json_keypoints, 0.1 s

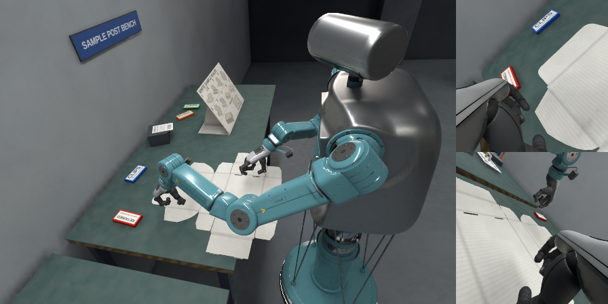R 380 -62 851, 17 14 -98, 82 52 22, 29, tips 16 16 107, 16 78 108, 6 44 74. L 624 187 881, -24 -2 -97, -97 -6 24, 29, tips 16 -16 107, 16 -78 108, 6 -43 74. Base. Camera 171 713 1604, 29 -74 -61, -95 -29 -10
{"right": {"points": [359.3, -77.9, 968.3, 359.7, -74.5, 845.9, 400.3, -48.7, 856.7], "thumb": [15.6, 16.5, 107.1], "index": [15.9, 78.0, 108.0], "middle": [6.1, 43.6, 74.1]}, "left": {"points": [653.3, 189.2, 997.0, 600.4, 185.2, 886.5, 648.2, 188.1, 874.6], "thumb": [15.7, -16.1, 106.8], "index": [15.9, -77.6, 107.5], "middle": [6.2, -43.3, 74.1]}, "base": [0.0, 0.0, 0.000]}

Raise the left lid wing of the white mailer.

{"right": {"points": [331.6, -61.5, 967.1, 340.5, -53.3, 845.2, 377.3, -23.8, 859.8], "thumb": [16.5, 16.4, 107.2], "index": [15.8, 77.5, 107.4], "middle": [6.1, 43.8, 74.9]}, "left": {"points": [688.1, 180.7, 1005.2, 635.2, 177.1, 894.7, 683.2, 180.0, 882.8], "thumb": [16.4, -16.2, 107.0], "index": [15.7, -78.2, 107.8], "middle": [6.2, -43.3, 74.2]}}
